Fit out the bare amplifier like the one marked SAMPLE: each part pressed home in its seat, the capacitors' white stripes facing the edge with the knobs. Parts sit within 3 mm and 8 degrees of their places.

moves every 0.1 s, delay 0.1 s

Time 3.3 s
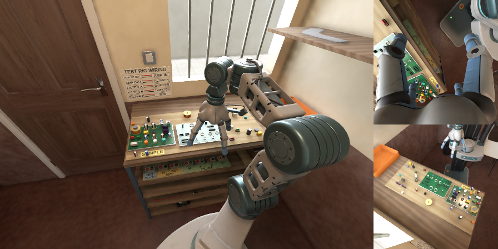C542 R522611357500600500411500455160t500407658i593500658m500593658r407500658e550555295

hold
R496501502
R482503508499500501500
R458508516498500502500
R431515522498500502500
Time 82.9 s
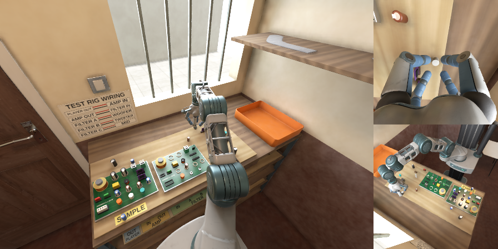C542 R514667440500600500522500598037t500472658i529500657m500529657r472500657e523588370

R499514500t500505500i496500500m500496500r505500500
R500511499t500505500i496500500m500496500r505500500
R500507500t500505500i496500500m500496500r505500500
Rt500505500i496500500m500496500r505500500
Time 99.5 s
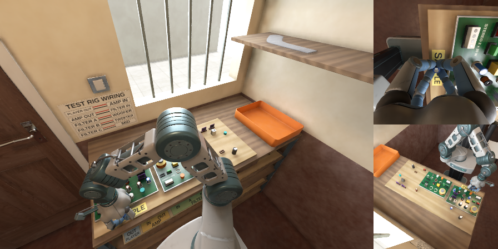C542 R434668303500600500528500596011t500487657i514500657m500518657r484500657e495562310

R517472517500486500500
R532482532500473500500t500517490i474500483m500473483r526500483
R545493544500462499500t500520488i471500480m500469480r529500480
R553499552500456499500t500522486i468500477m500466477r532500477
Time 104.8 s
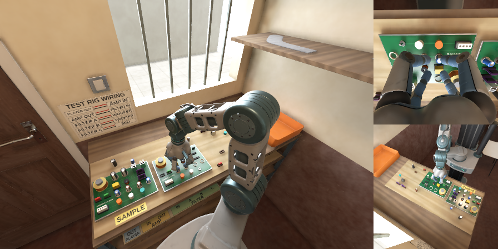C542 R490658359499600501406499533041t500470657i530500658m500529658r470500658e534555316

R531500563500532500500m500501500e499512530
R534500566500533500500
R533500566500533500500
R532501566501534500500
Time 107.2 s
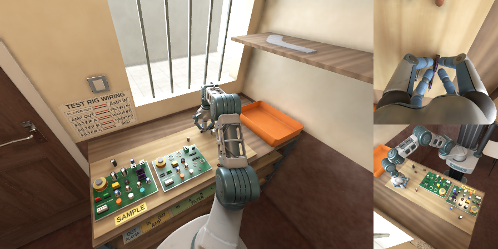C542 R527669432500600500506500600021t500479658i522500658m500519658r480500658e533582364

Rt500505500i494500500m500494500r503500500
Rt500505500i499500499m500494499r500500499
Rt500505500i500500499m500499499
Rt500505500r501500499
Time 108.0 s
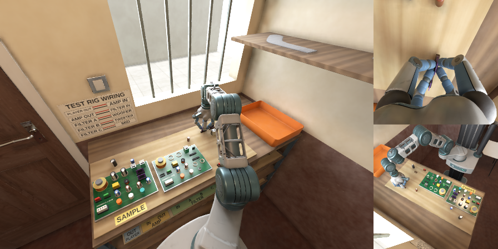C542 R527665432500600500506500600006t500488657i518500658m500513657r483500658e534581363

R500460499m500475485e500490493
R498463495e499488492
R494478486499500499500r524500486e498487487
R487492471498500499500t500513493
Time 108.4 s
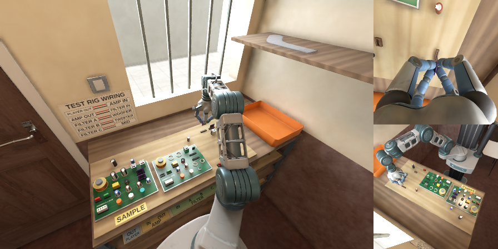C542 R526652430500600500506500600005t500488656i518500657m500513657r483500657e534578360

R481497454497500498500
R476499441497501498500
R473501436496501498500
R473504436496501498500
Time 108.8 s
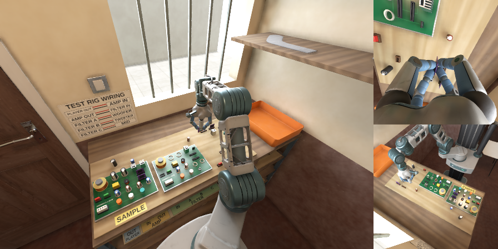C542 R516652407503600496507503600005t500488656i518500657m500513657r483500657e532565343

R474506438496501498500
R478506447496501499500
R484505462496501500500
R490504479497501500500
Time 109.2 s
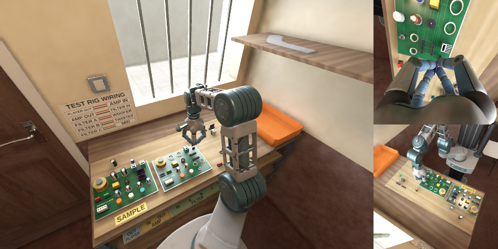C542 R508654387505600493508507599005t500488656i518500657m500513657r483500657e531559332

R496502492
R499501498
R500500500
hold
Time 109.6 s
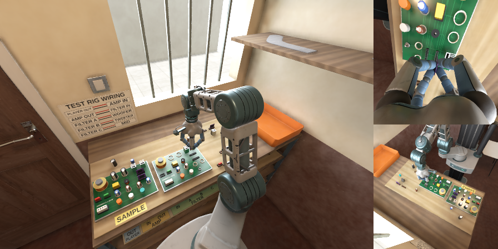C542 R506655383505599491509509599005t500488656i518500657m500513657r483500657e531559330

R500500500
R501502498503500501500
R501506496506499503500
R502513495507499504500i475501486r524501487
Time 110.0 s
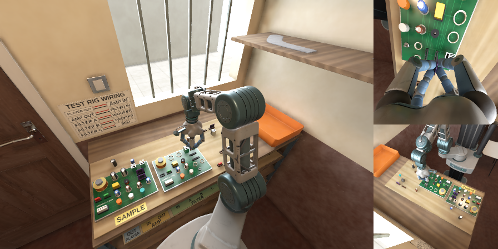C542 R506655382504600494508506599005t500488656i518500657m500513657r483500657e531558329

R502518496506499504500i475501486r524501487
R501516498504500502500i475501485r524501486
R500510499i475501486r524501486
R500507500i475501486r525501486
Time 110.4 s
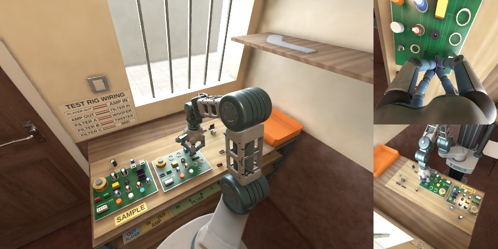C542 R506662381500600501507499600005t500488656i518500657m500513657r483500657e534558326

R500506500i475501486r525501486
R500506500i475502486r525502486
R499506500i475502486r524502486
Ri475502485r524502486e502503502
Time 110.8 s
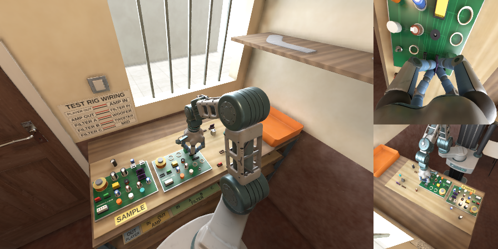C542 R507664381500600501508499600005t500488656i518500657m500513657r483500657e533558327

Rt500512493i475502486r524502486
Ri475502486r524502486
Ri475502486r524502486
Ri475502486r524502486
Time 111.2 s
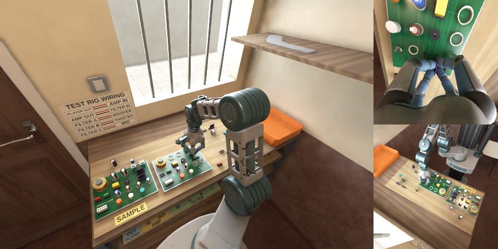C542 R507664382500600501508499600005t500488656i518500657m500513657r483500657e534559327

R499504499t500515491i471502482m500471481r528502482
R499507500t500516491i470502481m500470480r529502482
R499508500i469502481r529502482
Ri469502481r529502482
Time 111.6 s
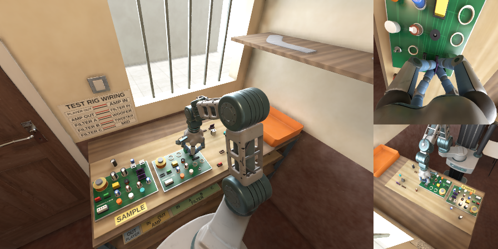C542 R507665382500600501508499600005t500488656i518500657m500513657r483500657e533559328

Ri470502481r529502482
Ri470502481r529502482
Ri470502481r529502482
Rt500512493i477502487m500477486r523502487
R499502500t500504498i492501496m500492496r508501496
R499500500t500499500i501500500m500501500r499500500
Rt500497500i503500500m500503500r497500500
Rt500495500i505500500m500505500r495500500
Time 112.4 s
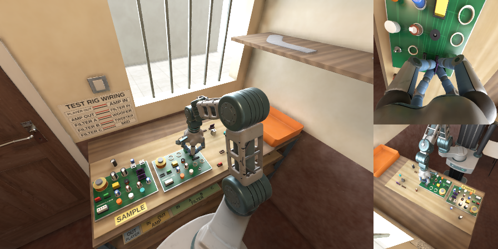C542 R507665381500600501508499600008t500487656i519500658m500514658r482500658e534559328

Rt500491500i506500499m500509499r494500499
Rt500491501i504500500r494500500
Rt500495501i501500500m500505500r499500500
hold
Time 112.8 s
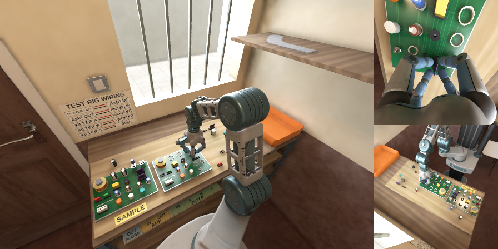C542 R507665381500600501507499600025t500478657i524500657m500522657r476500657e533559328

Rr502500500
R500496501
R500491500m500499500
R500487500i499500500
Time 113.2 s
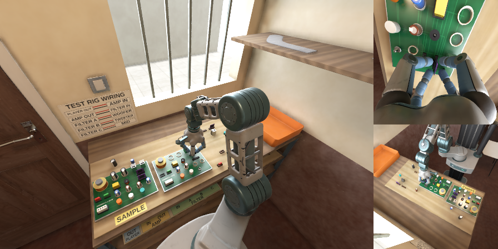C542 R507664382500600501507499600027t500477657i524500657m500523658r477500657e534559328

R500485500
R500487500
hold
hold
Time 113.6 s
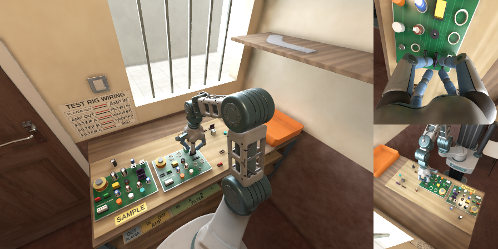C542 R506658381500600501507499600026t500477657i523500657m500522657r477500657e535557325

hold
hold
R506494509500501500500t500494500i506500500m500507500r494500500
R512489520500502500500t500493500i507500500m500508500r493500500
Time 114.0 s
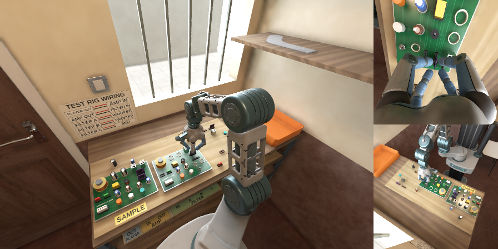C542 R507658382500600501507499600026t500477657i523500657m500522657r477500657e535557325

R522492537500504500500
R529497550500505500500t500497500
R534500558500506500500
R536501560500506500500
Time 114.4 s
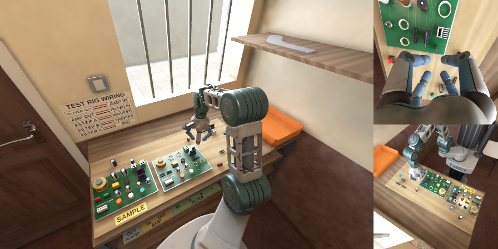C542 R517655399500600500513500599040t500470657i530500657m500530658r471500657e536560333

R536502560500507500500
R536504561500507499500
R535508560501506499500
R532510556501506499500
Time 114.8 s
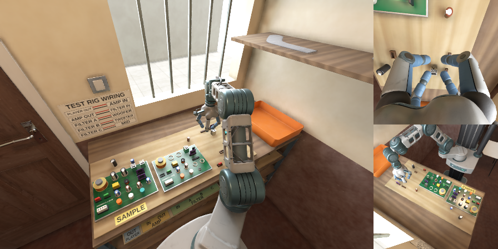C542 R534657427500600499524501597041t500470657i530500657m500530658r470500657e538575357

R524509543501505500500
R515507529501503500500
R507503514
hold
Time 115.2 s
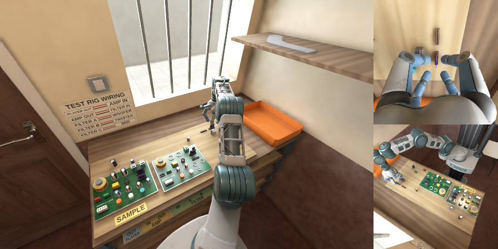C542 R542660440499600499529501596041t500470657i530500657m500530658r470500657e539587368

hold
hold
R500506500500502500500t500504500i495500500m500495500r505500500
R501513499500503500500e503503499
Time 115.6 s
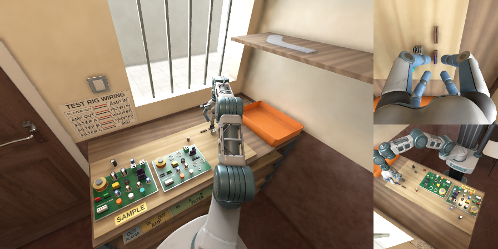C542 R542661440500600500530500595040t500471657i529500657m500530658r471500657e539588369

R501517499t500504500i495500500m500495500e503504500
R501517500t500505500i495500500m500495500r505500500e502504500
R500514500i495500500m500495500r505500500e501504501
R499510500t500505500i495500500m500495500e501503500
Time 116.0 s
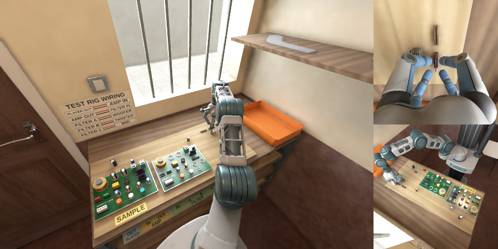C542 R542667440500600500531500595029t500476657i524500657m500524658r476500657e539590369

R500505500t500505500i495500500m500495500r505500500
Rt500505500i495500500m500495500r505500500
R500500500t500505500i495500500m500495500r505500500
Rt500505500i495500500m500495500r505500500
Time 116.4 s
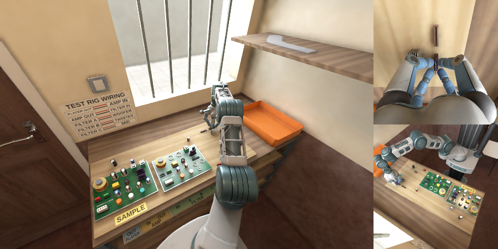C542 R542669440500600500531500595016t500482658i518500658m500518658r482500657e540591369

Rt500499500i500500499m500495500r505500500
Rt500503499i495500498m500495498r504500499
R500499500t500509495i486500492m500487492r512500493
R500497500t500515492i478500488m500480487r519500488
R500488500t500511494i483500491m500483490r516500490
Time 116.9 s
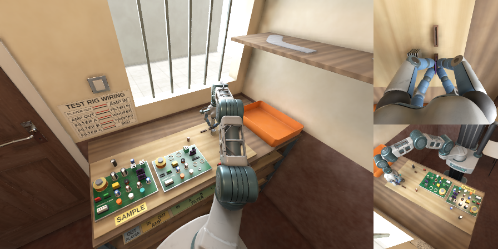C542 R542669440500600500531500595012t500484657i516500657m500515657r485500657e540590369

R500477500
R500461500r515500492
R499452498
R495461490t500511495i483500491m500483491r516500491
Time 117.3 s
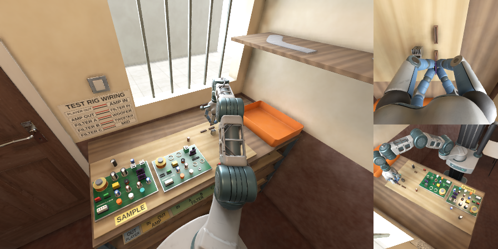C542 R542659440500600500531500595011t500485657i515500657m500515657r486500657e539588368

R489477478t500512494i480500489m500481489r518500489
R480490461t500511495i483500491m500483491r516500491
R473496445t500512493i481500489m500481489r518500489e499457452
R468499435499500499500t500514493i479500488m500479488r520500488e499462446
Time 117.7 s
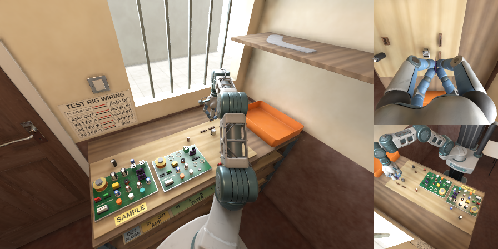C542 R537648431500600500531500595011t500485657i515500657m500515657r486500656e538576359

R468501433t500514492i477500487m500477486r521500487
R467504433498499500500
R467507433
R467510434
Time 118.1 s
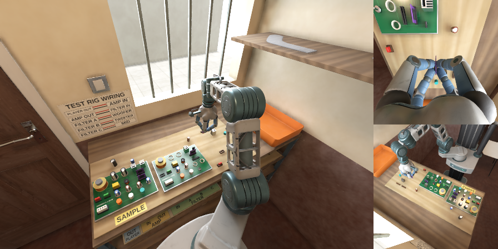C542 R522649400501600500530500595010t500485656i515500657m500515657r486500656e537559331

R469513439
R476511453
R484508469498499500500
R492504485
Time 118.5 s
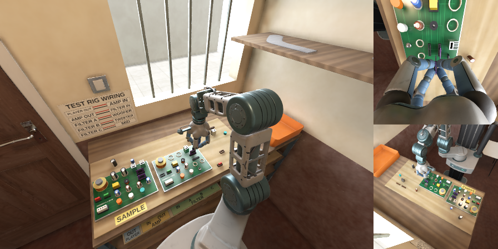C542 R511653378501600500530500595010t500485656i515500657m500515657r486500656e537555319

Rt500511494i481500489m500481489r518500490
Rt500509495i484500491m500484491r514500492
hold
hold
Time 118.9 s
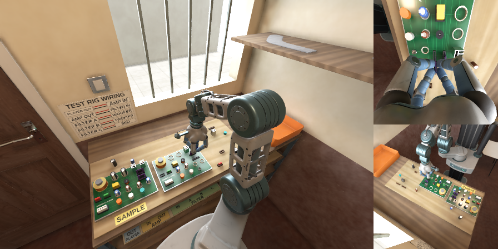C542 R510654375501600498530501596011t500485656i515500657m500515657r486500656e537555319

R501503499500501500500i484500492
R502507497
R502515497500501500500
R502521497500501501500
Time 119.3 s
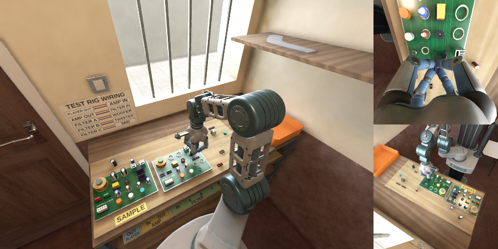C542 R510656375501600498530501595011t500485656i515500657m500515657r486500656e537556320

R501518498500501501500
R501511499500501500500t500511495i482500490m501482490r517500491
R500507500t500510496i484500491m501484491r515500492
R500506501
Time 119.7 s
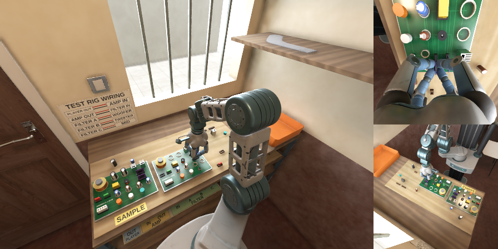C542 R510662374501600498532502595011t500485656i515500657m500515657r486500656e536556322

R500505500
R500507499t500511494i482499490m501482489r517499490
Rt500512494i480500489m501479488r520500489
Rt500514493i478500487m501477486r522500487
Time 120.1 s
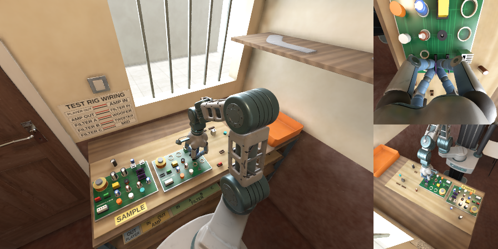C542 R510663375500600499532501595011t500485656i515500657m500515657r485500657e536556323

Rt500513493
hold
hold
R499508499t500516491i474500484m500473482r526500483
R499511499m500472482r527500482
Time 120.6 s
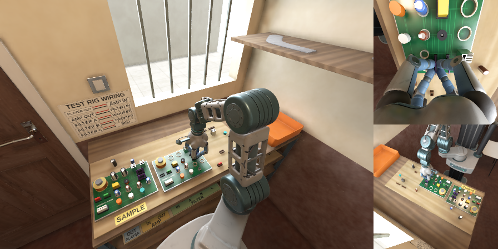C542 R511663375500600498532501595010t500486656i514500656m500515657r486500656e536556323

Rt500517491i473500483
R498510499t500517491
hold
hold
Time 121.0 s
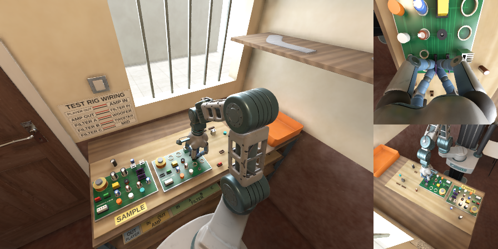C542 R511664375500600499532501595010t500486655i514500656m500515657r486500656e535557324

R498512498t500519489i470500480m500469479r530500480
R498514498t500520488i468500478m500467477r532500478
Rt500521488i467500477m500467476r532500477
hold
